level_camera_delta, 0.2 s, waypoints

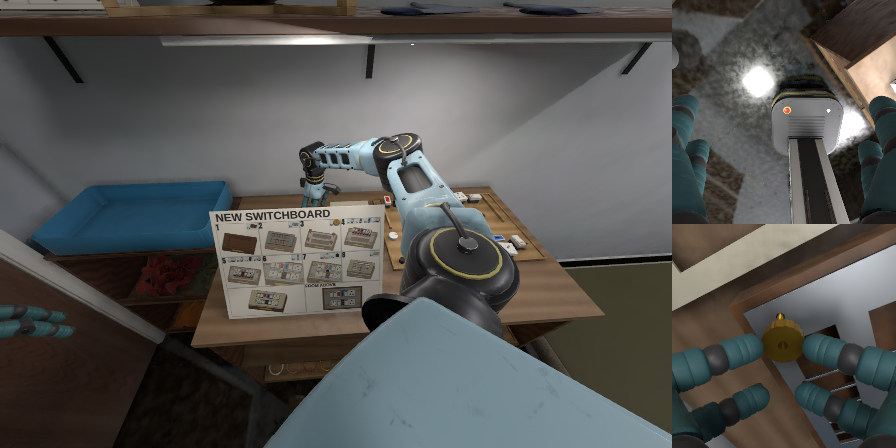R -74 558 615, -4 100 2, -36 0 -93, 21, tips 19 -19 109, 19 18 108, -19 15 109, -19 -17 107. L -464 356 76, 0 100 0, 58 0 81, 112, tips 19 66 131, 19 -66 131, -19 -66 131, -19 66 131. Base. Head -54 46. Camera 626, 0 72 70, 100 0 0

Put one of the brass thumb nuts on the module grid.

R500506500500500500485t500502499i500497499m500500500r500500500 L500500500 B500500500 E501500
